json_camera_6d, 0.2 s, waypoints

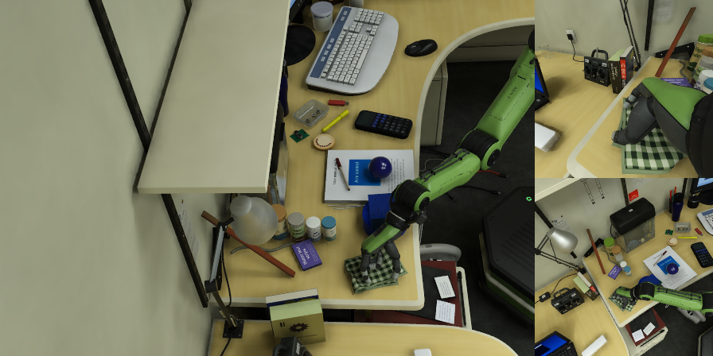R 289 253 1653, 15 97 20, -99 15 1, 34, tips 15 13 124, 15 81 125, 6 43 74, -10 40 66. Camera 1452, -12 -66 -74
{"arm": {"position": [0.289, 0.253, 1.653], "rotation": [0.025, 0.202, -0.979, -0.988, 0.152, 0.006], "gripper": 0.034, "thumb": [0.015, 0.013, 0.124], "index": [0.015, 0.081, 0.125], "middle": [0.006, 0.043, 0.074], "ring": [-0.010, 0.040, 0.066]}}

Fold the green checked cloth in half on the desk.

{"arm": {"position": [0.291, 0.258, 1.658], "rotation": [0.029, 0.196, -0.980, -0.989, 0.148, 0.000], "gripper": 0.034, "thumb": [0.015, 0.013, 0.124], "index": [0.015, 0.081, 0.125], "middle": [0.006, 0.043, 0.074], "ring": [-0.010, 0.040, 0.066]}}
